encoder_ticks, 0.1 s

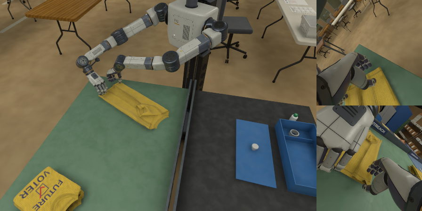R joints 65 28 -58 33 104 -85 -97, 649 -260 844, 0 8 -100, -6 100 8, 41, tips 15 18 125, 21 74 125, 4 74 125, -13 75 122, -27 77 109. L joints 70 -17 -89 47 87 -51 -28, 512 -268 845, 0 4 -100, -6 100 4, 41, tips 15 -19 124, 21 -74 125, 4 -74 125, -12 -75 122, -28 -77 110. Torso joints 703. Camera 1187 727 1769, -52 -46 -71, -66 75 0
2791,2365,1383,2427,3231,1078,948,41,15,18,125,21,74,125,4,74,125,-13,75,122,-27,77,109,2844,1857,1037,2585,3032,1473,1729,41,15,-19,124,21,-74,125,4,-74,125,-12,-75,122,-28,-77,110,703

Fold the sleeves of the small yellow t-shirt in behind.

2789,2358,1384,2412,3229,1080,937,41,15,18,124,21,74,125,4,74,125,-13,75,122,-27,77,109,2837,1854,1037,2576,3031,1477,1721,40,15,-19,124,21,-74,125,4,-74,125,-12,-75,122,-27,-77,110,703
